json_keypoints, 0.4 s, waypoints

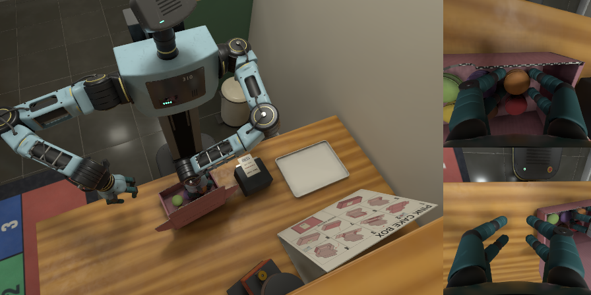R 340 -289 941, 0 14 -99, 0 99 14, 29, tips 18 -23 131, 19 23 132, -19 23 131, -19 -23 132. L 373 -29 813, -2 17 -99, -13 98 17, 35, tips 19 26 131, 19 -25 131, -19 -26 131, -19 26 131. Base. Camera 701 -85 1795, -42 18 -89, 37 93 2
{"right": {"points": [340.7, -305.0, 1059.7, 340.4, -313.1, 937.4, 340.3, -264.2, 944.1], "thumb": [18.4, -23.0, 131.0], "index": [18.6, 22.5, 131.5], "middle": [-18.6, 22.8, 131.3], "ring": [-18.6, -23.0, 131.6]}, "left": {"points": [375.3, -49.1, 931.6, 369.2, -2.1, 818.1, 376.2, -55.4, 808.7], "thumb": [19.2, 25.6, 130.7], "index": [18.6, -25.3, 131.2], "middle": [-18.6, -26.4, 130.8], "ring": [-18.6, 26.1, 131.2]}, "base": [0.0, 0.0, 0.000]}

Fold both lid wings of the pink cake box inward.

{"right": {"points": [340.7, -304.9, 1059.6, 340.5, -312.8, 937.4, 340.3, -264.5, 944.1], "index": [18.6, 22.6, 131.5], "middle": [-18.6, 22.7, 131.2], "ring": [-18.6, -23.1, 131.5]}, "left": {"points": [375.6, -49.0, 960.4, 369.4, -1.0, 847.0, 376.6, -56.2, 837.3], "thumb": [19.2, 26.6, 130.7], "index": [18.6, -26.4, 131.2], "middle": [-18.6, -26.1, 130.8], "ring": [-18.6, 26.1, 131.1]}, "base": [0.0, -0.1, 0.000]}
